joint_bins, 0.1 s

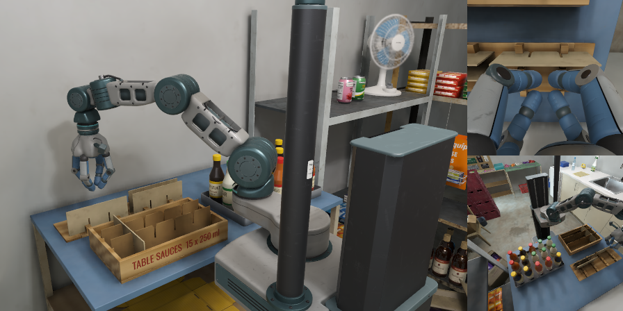R joints -3 -32 44 59 1 77 -12, 634 287 154, 0 0 -100, 69 72 0, 18, tips 0 -19 157, 19 0 158, 0 18 158, -19 0 158. Torso joints 589. Base. Camera -469 641 613, 73 -60 -32, -63 -78 1

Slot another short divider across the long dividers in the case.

129 126 128 131 128 125 129 29 128 128 128 128 128 128 128 128 128 128 128 128 128 128 128 128
